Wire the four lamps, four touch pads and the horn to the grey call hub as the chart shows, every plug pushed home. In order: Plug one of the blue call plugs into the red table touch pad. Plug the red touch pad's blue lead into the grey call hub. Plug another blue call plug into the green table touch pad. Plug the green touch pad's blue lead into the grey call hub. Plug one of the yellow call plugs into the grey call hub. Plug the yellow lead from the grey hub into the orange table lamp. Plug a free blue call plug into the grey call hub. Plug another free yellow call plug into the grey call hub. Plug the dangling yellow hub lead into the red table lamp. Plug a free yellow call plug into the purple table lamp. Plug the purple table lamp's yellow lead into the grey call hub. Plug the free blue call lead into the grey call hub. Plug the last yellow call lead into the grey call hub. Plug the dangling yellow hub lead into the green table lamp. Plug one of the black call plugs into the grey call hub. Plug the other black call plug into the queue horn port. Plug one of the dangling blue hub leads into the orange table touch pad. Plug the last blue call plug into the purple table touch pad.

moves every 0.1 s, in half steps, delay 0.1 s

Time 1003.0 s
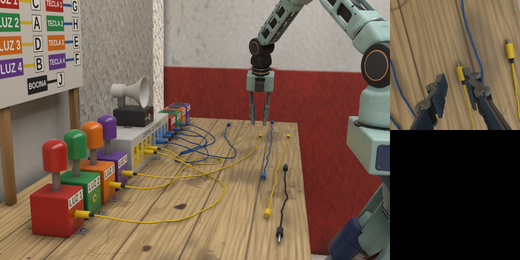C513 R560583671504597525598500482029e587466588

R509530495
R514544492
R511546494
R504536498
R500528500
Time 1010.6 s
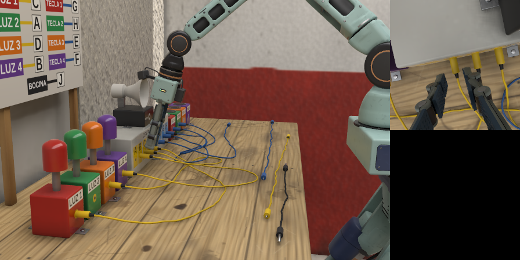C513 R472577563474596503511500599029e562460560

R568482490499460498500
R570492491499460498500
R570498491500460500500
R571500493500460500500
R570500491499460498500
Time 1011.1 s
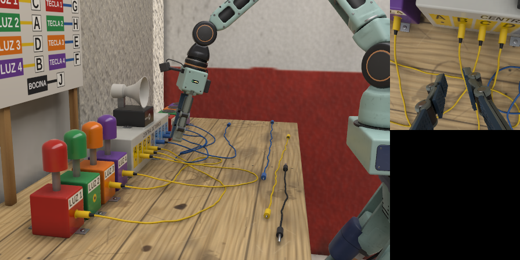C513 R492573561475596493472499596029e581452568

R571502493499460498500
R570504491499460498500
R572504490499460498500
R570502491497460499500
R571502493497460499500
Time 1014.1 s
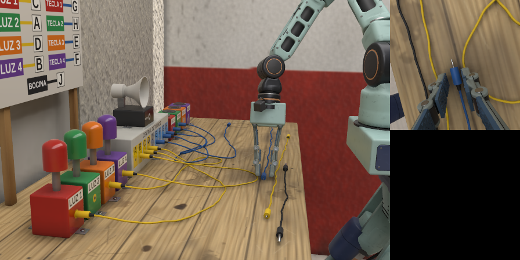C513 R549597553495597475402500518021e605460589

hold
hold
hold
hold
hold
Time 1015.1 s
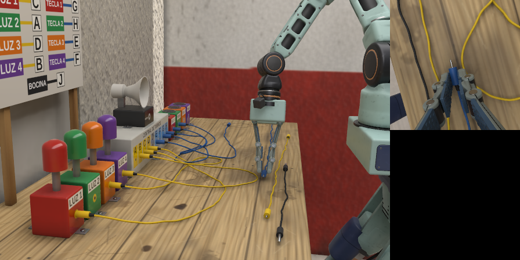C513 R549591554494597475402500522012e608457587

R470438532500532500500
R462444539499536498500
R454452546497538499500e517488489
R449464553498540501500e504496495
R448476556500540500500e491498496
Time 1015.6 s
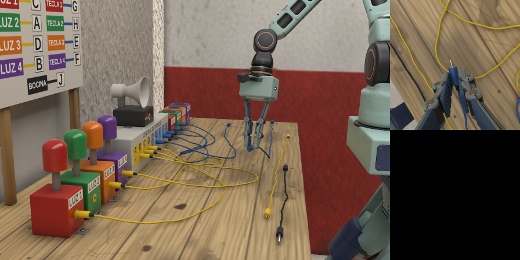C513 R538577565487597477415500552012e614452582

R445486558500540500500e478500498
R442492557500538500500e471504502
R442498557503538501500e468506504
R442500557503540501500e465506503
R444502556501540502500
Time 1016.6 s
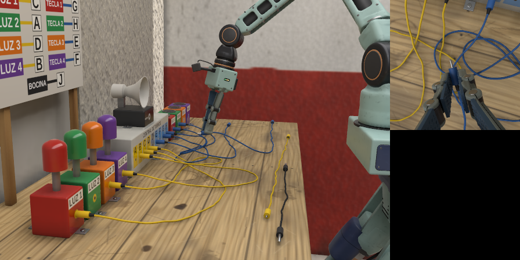C513 R507576596476597492472501596012e595458584

R442502557503540501500
R442506557502540499500
R441512555502540499500
R444520551501538502500
R448536538501530502500
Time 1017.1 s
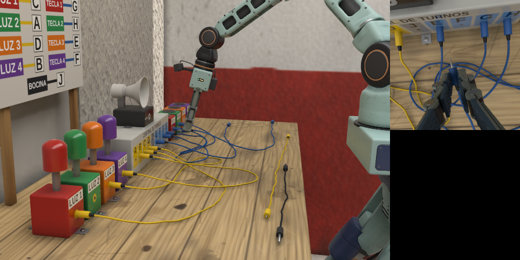C513 R492578611475597501508501600012e580465584

R455550522503520501500
R461540512503512501500
R467520507
R481506503
hold
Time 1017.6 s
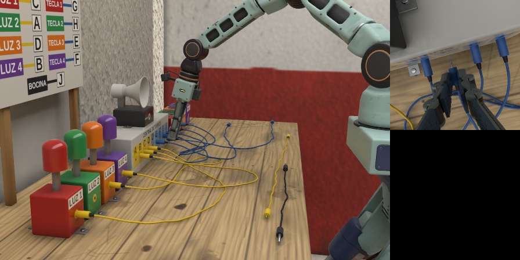C513 R482586615475597505519500598012e570474584

hold
hold
R496500502
R493500504
R490500503
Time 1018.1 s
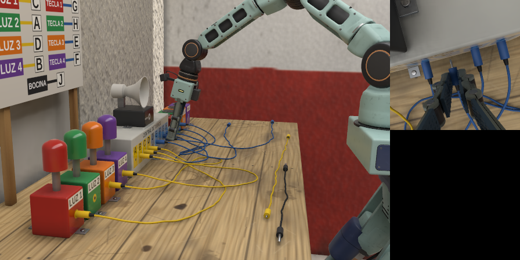C513 R481586615475597505518500598012e570474584

R488500502e497512506
R481500503
R480500504
R473498505
R473498505
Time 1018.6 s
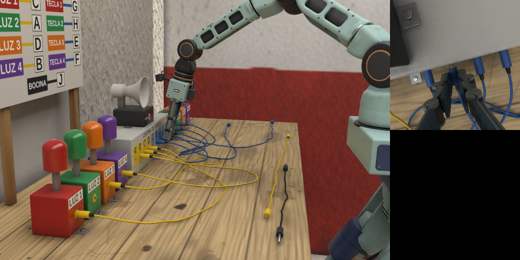C513 R478586616476597504518500598012e567478585

R475498505
R480498504
R492498502
R500498500
R503498501
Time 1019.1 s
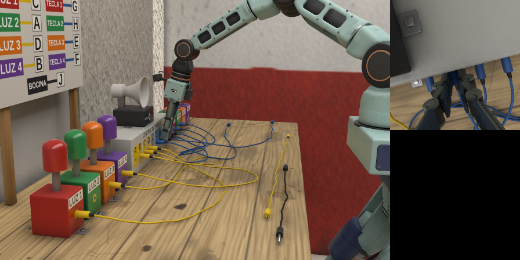C513 R477586616476597504518500598012e566479585

R504498500
hold
hold
R504498500500500500517
hold
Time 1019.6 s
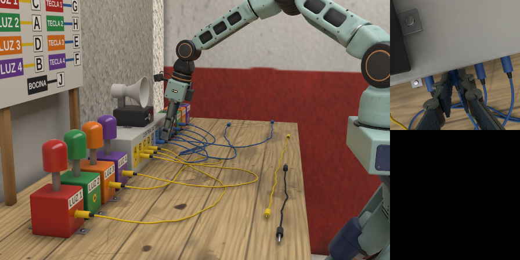C513 R477586616475597505518500598013e567478585

hold
hold
R501496497
R510472497
R525446495500504500500
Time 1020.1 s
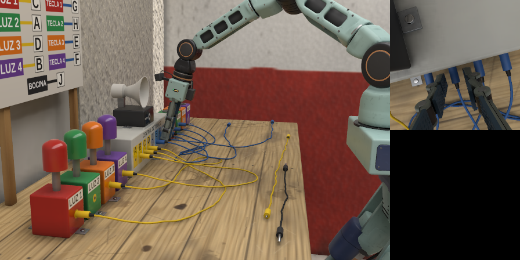C513 R478584616475597505518500598030e569476584

R551440497500516500500
R574452503499530498500
R588470520499538498500
R592486534499540498500
R590498544499540498500
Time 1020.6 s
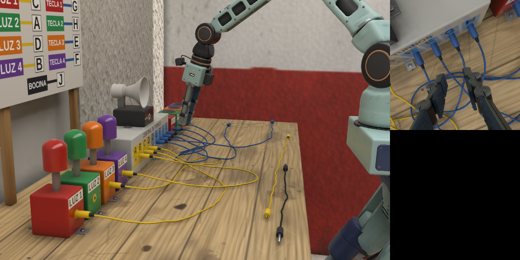C513 R495573618476596511540500591030e579462579

R590502549499538498500
R590502549499538498500
R589502550499540498500e532482496
R586502549500538500500
R590504551499540498500
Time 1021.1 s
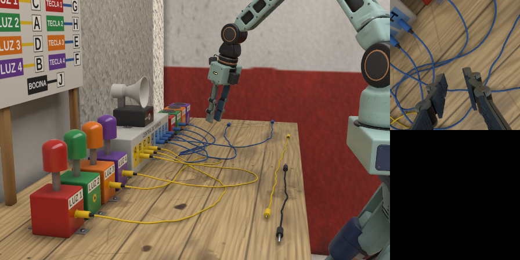C513 R522573632482597519573501568030e590453576

R587502550501538497500
R587504550501538497500
R589504550500540500500
R590502551500540500500
R587502550500538500500
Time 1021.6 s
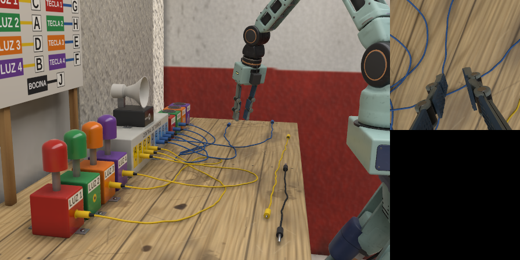C513 R546574646490597524593501537030e595451576

R587504550501538497500
R588504552501540497500
R585504551500540500500
R587506550500538500500
R586510549499538498500e515516524
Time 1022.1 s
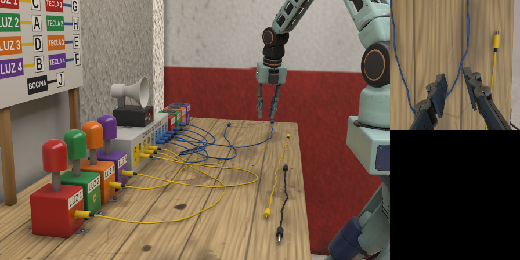C513 R567575658498597525600501505030e598452578

R581522547501538497500
R574532544502536499500
R557536533502526499500
R540534524502516499500
R520522512
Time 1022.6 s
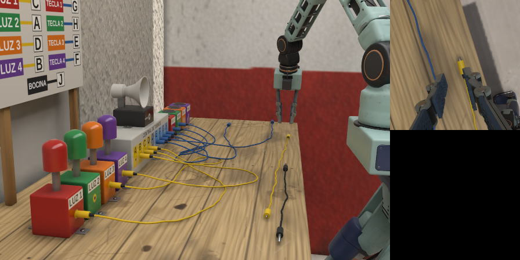C513 R586582669506597525597500475030e600458586

R506506503500502500500
hold
hold
R502522499500498500500
R504542495500496500500
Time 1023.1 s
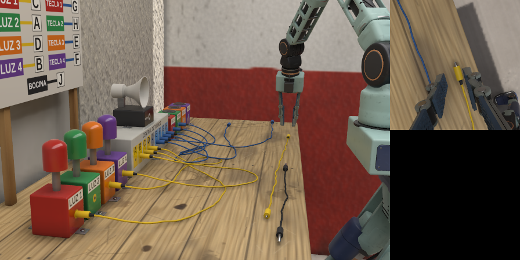C513 R588585670506597525597500474030e600461588

R506548494500496500500
R504538498
R500530500
R498522501
R500512500
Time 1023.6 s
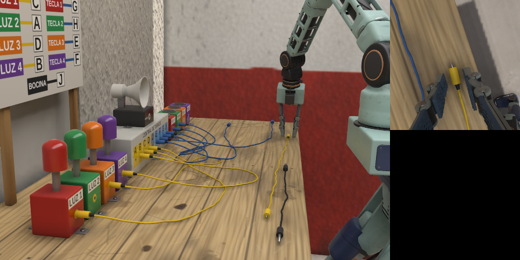C513 R589595670506597525597500475030e599465591

hold
hold
R500498500500498500470
hold
R500500500500500500500
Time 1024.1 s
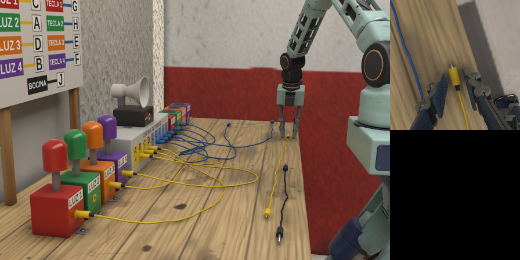C513 R589595670506597525597500476022e599466592

hold
hold
hold
hold
hold
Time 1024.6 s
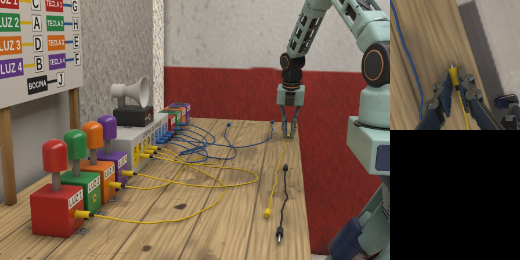C513 R589595670506597525597500476012e599466592

R496476497500498500500
R490452490500496500500
R477434474500486500500
R461430458500476500500
R448436442499472498500
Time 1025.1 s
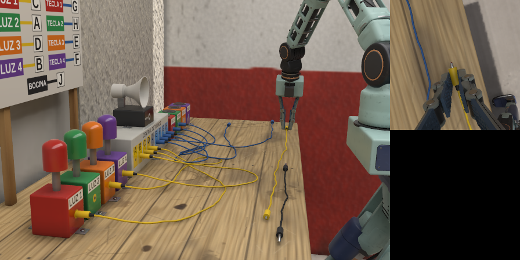C513 R584583665503596526599501486012e601457584

R437450430499470498500e505454447
R431470424498470501500e500464454
R428484423498470501500e493472458
R427494421498470501500e488480466
R425500420499470498500e486484466
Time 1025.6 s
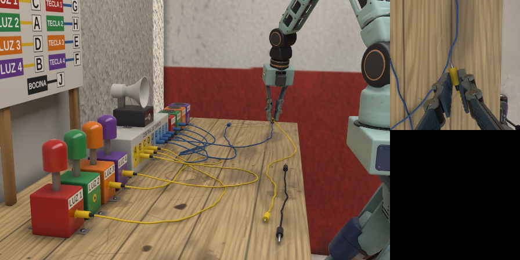C513 R565575644496596526599500514012e599447571

R426500419500470500500e486486471
R426502419498470501500e485488472
R427500421498470501500e484490475
R426502419498470501500
R426502419498470501500
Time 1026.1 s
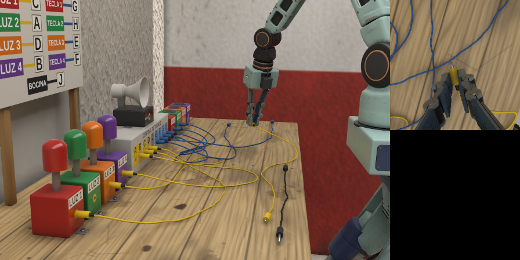C513 R547575625490597524592500538012e595444564

R428500423500470500500
R428502423500470500500
R425502420498470501500
R426502419498470501500
R427500421498470501500
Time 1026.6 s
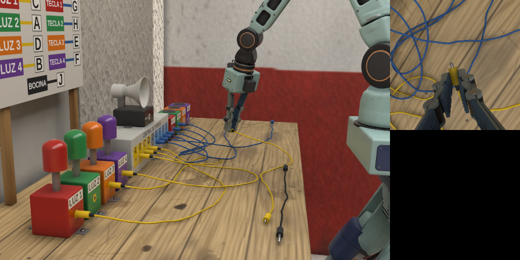C513 R525576601483597520576500565012e588443557

R425500420498470501500
R426502422500470500500
R427502421500470500500
R426500419498470501500e470514498
R426500422498470501500e469516501
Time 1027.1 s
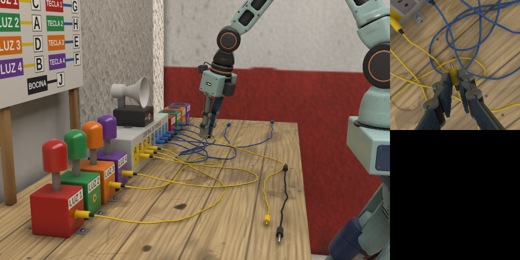C513 R505576580479597514555500583012e579446554

R426502422499470503500e464518497
R425502420501470502500e460520494
R426502422501470502500
R426508427498470501500
R426518431498472501500
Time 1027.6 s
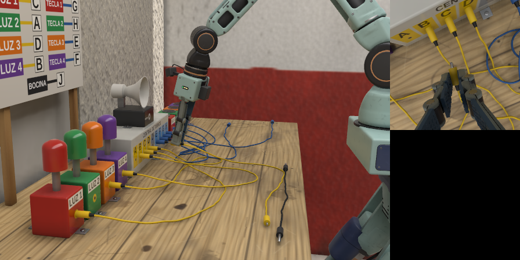C513 R485577559476597508530500596012e568452553

R439538456498478501500
R450550479499486503500
R458540498499494503500
R466520505
R480506504
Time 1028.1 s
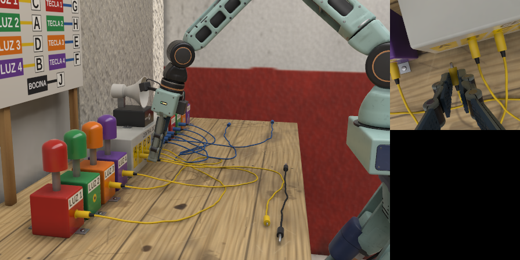C513 R471586553475597504518500598012e556463555

hold
hold
hold
R490500503
R481500503
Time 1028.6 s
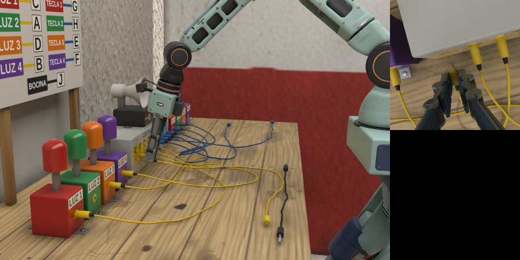C513 R470586553474597504519500598012e556463555

R480500502
R483500502
R483498502
R482500505
R478498505501500502500
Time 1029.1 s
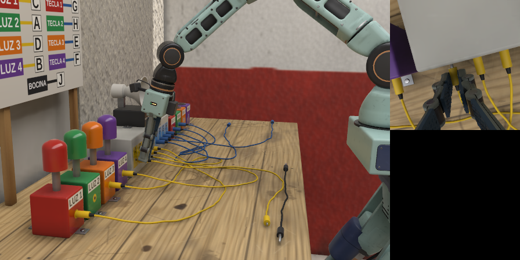C513 R466586554476597504518500598012e553467555

R475498505
R476498506
hold
R492500502
R498500501
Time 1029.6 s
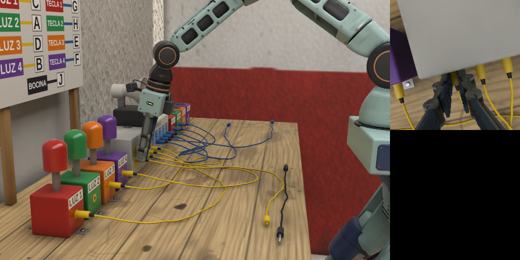C513 R464586554477597504518500598012e552468555

R501500502
R503500501
hold
hold
R503500501500500500517
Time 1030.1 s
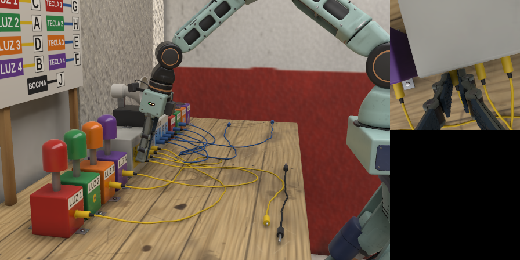C513 R465586554474597504518500598012e553467555

hold
hold
hold
R505486497
R516460496
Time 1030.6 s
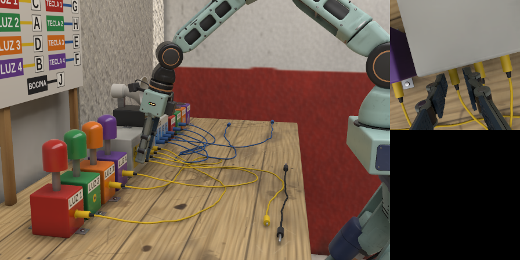C513 R465585554475597504518500598029e554466555

R532442492500490500500
R552442487500476500500
R563456474500466500500
R566474457500462500500e553466514
R563490445499462498500
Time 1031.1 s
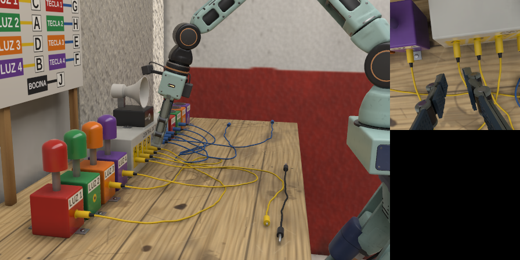C513 R479573548473596499496500600029e568454557

R560498440499462498500
R560500435499460498500
R560502435499462498500
R558502434500462500500
R559502433499462498500
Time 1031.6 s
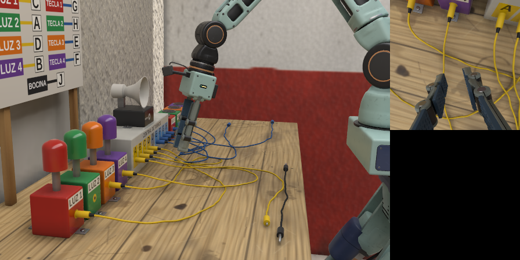C513 R495573531476597490462499592029e576448556

R558502434499462498500
R557504437499462498500
R558502436499462498500
R558502434499462498500
R558502434498462501500
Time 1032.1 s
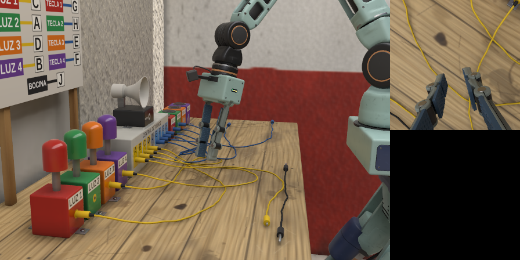C513 R509573515481597484434500575029e580446555

R556504435498462501500e504500507
R557502437499462498500
R558504434499462498500
R556506435499462498500
R556508435499462498500
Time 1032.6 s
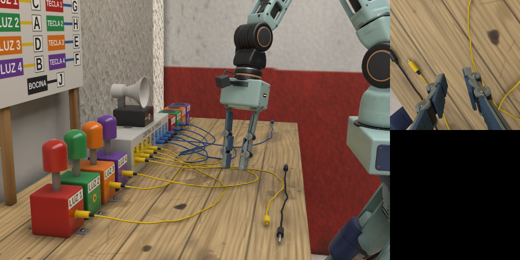C513 R526575495488597477410499544029e580445554

R555516438499464498500
R551526440500464500500
R545534448499468498500
R535536460497478499500
R523528476497488499500
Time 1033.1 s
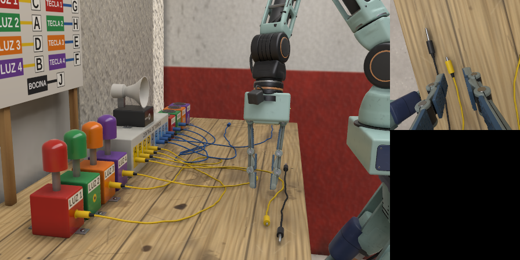C513 R539582481496597475401500516029e571448548

R510512490
hold
R500500500500500500500
hold
hold
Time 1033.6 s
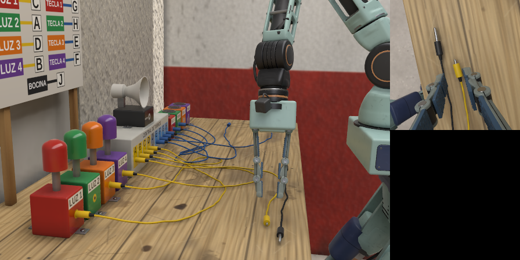C513 R540584479497597474401500514029e570449546

R495522498
R492544493500498500500
R493552492
R498544496
R500534500
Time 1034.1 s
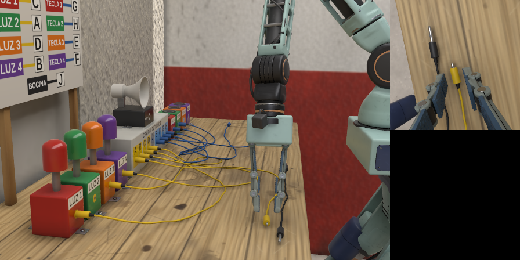C513 R539594478497597474401501513029e561453540

R500522500
R501512502
hold
hold
hold
R500500500500500500471
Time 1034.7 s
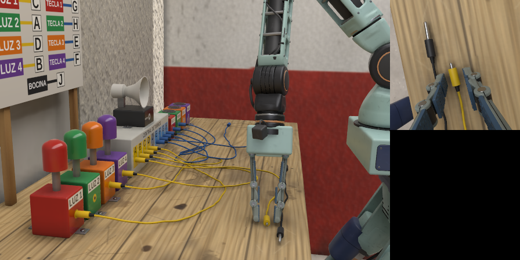C513 R539597478497597474401500513029e560454537

hold
hold
hold
hold
hold
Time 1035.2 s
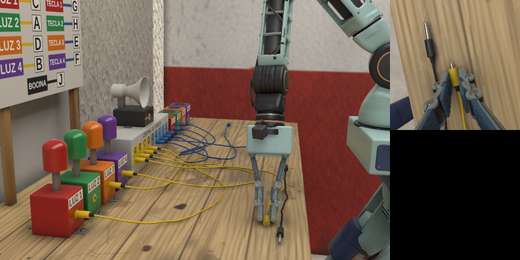C513 R539597478497597474401500513013e560454537

hold
hold
R496476500
R491454500500506500500
R479444503500518500500
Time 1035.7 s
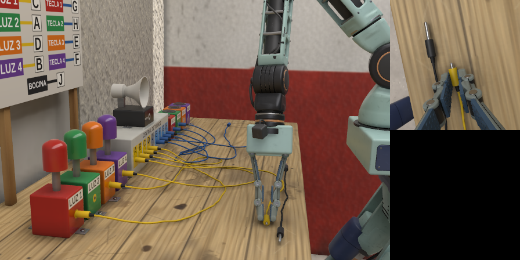C513 R538595478497597474401500513012e561453539

R467448502500530500500
R455450502502538499500
R451454502500538500500
R446464502500538500500e517490498
R443472504500538500500e505494493
